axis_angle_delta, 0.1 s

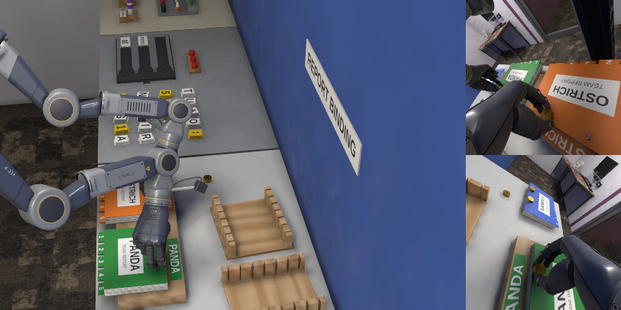R 510 -182 931, 0 -1 -100, -33 -94 0, 18, tips 15 30 124, 25 63 126, 6 64 125, -10 43 57, -22 42 52. L 509 76 930, 1 -1 -100, 63 78 0, 18, tips 17 -29 124, 24 -62 126, 6 -62 125, -10 -43 56, -22 -42 51. Base. Camera 520 -1451 2135, 11 81 -58, 99 -14 0

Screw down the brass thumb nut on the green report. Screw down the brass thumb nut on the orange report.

right position: 0.0 0.0 0.0; rotation: 0.01 0.08 1.00 0.6; gripper: 0.4; thumb: 0.0 0.0 0.0; ring: 0.0 0.0 0.0; little: 0.1 0.0 0.0
left position: 0.0 0.2 0.0; rotation: 0.25 0.42 0.87 1.1; gripper: 0.4; thumb: 0.0 0.0 0.0; index: 0.0 0.0 0.0; ring: 0.0 0.0 0.0; little: 0.0 0.0 0.0
base: 0.0 0.0 0.0
